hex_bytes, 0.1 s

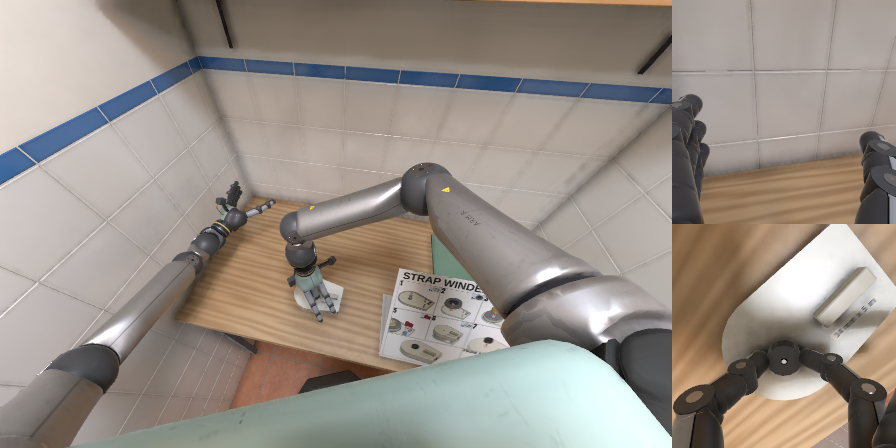R -82 709 302, 2 100 1, 55 0 -84, 24, tips 0 -22 145, 23 102 129, 0 20 147, -23 103 129. L -296 561 589, 42 -3 91, 91 6 -42, 126, tips 0 76 145, 23 -74 147, 0 -74 147, -23 -74 147. Camera 765, 0 77 63, 100 0 0

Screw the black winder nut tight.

7FE8038088017F8A21F118008227EF8007EA80F8007CD7E98007E7818800800800800800800000800800800800800800800800800800800800
